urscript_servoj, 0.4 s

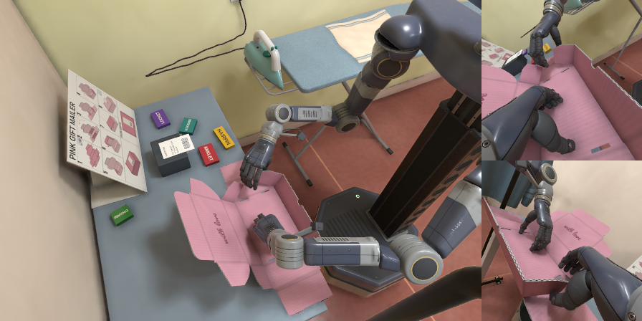R joints 41 16 -34 96 54 -65 -44, 535 -146 52, 30 31 -90, 72 55 43, 50, tips 15 14 124, 21 78 125, 4 79 125, -12 79 122, -27 81 109. L joints 13 58 -51 48 78 -81 -63, 559 34 17, -13 -3 -99, -9 100 -2, 78, tips 11 -1 124, 21 -94 126, 3 -93 124, -12 -95 122, -27 -94 107. Torso joints 543. Base. Camera 773 357 954, -20 -55 -81, -92 38 -3
servoj([0.7084, 0.2859, -0.5853, 1.6776, 0.9403, -1.1267, -0.7707]) # right
rq_move(123) # right
set_thumb([0.015, 0.014, 0.124]) # right
set_index([0.021, 0.078, 0.125]) # right
set_middle([0.004, 0.079, 0.125]) # right
set_ring([-0.012, 0.079, 0.122]) # right
set_little([-0.027, 0.081, 0.109]) # right
servoj([0.2247, 1.0123, -0.8943, 0.8308, 1.3689, -1.4086, -1.0961]) # left
rq_move(48) # left
set_thumb([0.011, -0.001, 0.124]) # left
set_index([0.021, -0.094, 0.126]) # left
set_middle([0.003, -0.093, 0.124]) # left
set_ring([-0.012, -0.095, 0.122]) # left
set_little([-0.027, -0.094, 0.107]) # left
set_torso([0.543])
set_base([0.000, 0.000, 0.0000])

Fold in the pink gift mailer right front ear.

servoj([0.6270, 0.4615, -0.6445, 1.5039, 1.1778, -1.2084, -0.8203]) # right
rq_move(132) # right
set_thumb([0.015, 0.017, 0.124]) # right
set_index([0.021, 0.079, 0.125]) # right
servoj([0.2188, 1.0000, -0.8995, 0.8069, 1.3680, -1.4105, -1.1071]) # left
rq_move(45) # left
set_thumb([0.015, 0.000, 0.124]) # left
set_middle([0.004, -0.094, 0.125]) # left
set_little([-0.027, -0.095, 0.107]) # left
